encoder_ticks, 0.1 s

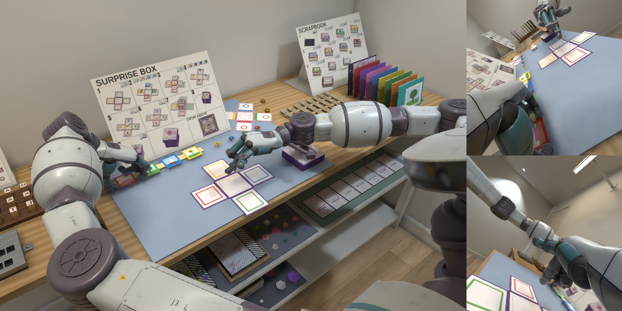R joints 114 54 -89 105 -14 23 92, 743 -22 886, 19 68 -71, 17 68 71, 0, tips 81 107 104, 24 73 157, 8 54 93. L joints 119 32 -76 48 114 -85 -77, 933 243 835, 0 0 -100, 2 100 0, 35, tips 23 -20 140, 23 -97 142, 8 -54 93. Torso joints 275. Base. Camera 106 455 1548, 64 -47 -61, -60 -80 0
3346,2665,1038,3248,1884,2312,3089,0,81,107,104,24,73,157,8,54,93,3404,2414,1184,2596,3349,1086,1177,35,23,-20,140,23,-97,142,8,-54,93,275,0,0,2048

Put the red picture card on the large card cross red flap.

3347,2665,1038,3247,1884,2313,3090,0,34,52,96,24,74,156,8,54,93,3401,2413,1185,2595,3348,1088,1175,35,23,-20,140,23,-97,142,8,-54,93,275,0,0,2048
